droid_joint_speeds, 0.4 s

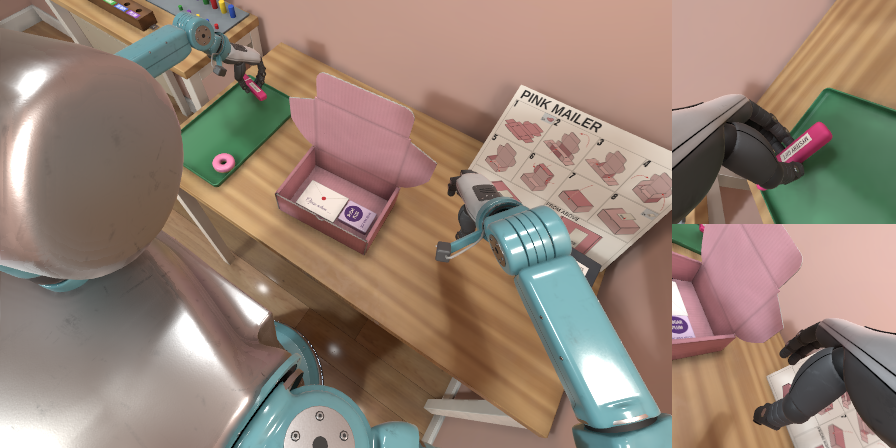R joints 78 73 -69 125 67 -53 21, 488 -251 1019, 18 1 -98, 82 56 16, 71, tips 15 4 124, 21 89 125, 4 90 125. L joints 60 44 -46 58 68 -53 -14, 639 398 864, 0 0 -100, -97 26 0, 20, tips 15 -28 124, 21 -62 126, 4 -63 125. Torso joints 303. Base. Camera 112 -226 1553, 39 24 -89, 56 -83 2

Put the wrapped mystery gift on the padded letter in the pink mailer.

[0.00, 0.00, 0.00, 0.00, 0.00, 0.00, 0.00, 0.26, 0.000, 0.000, 0.000, 0.000, 0.000, 0.000, 0.000, 0.000, 0.000, -0.13, 0.34, 0.00, 1.08, -0.37, -0.31, 0.99, 0.95, 0.000, 0.000, 0.000, 0.000, 0.000, 0.000, 0.000, 0.000, 0.000, 0.000, 0.000, 0.000, 0.000]
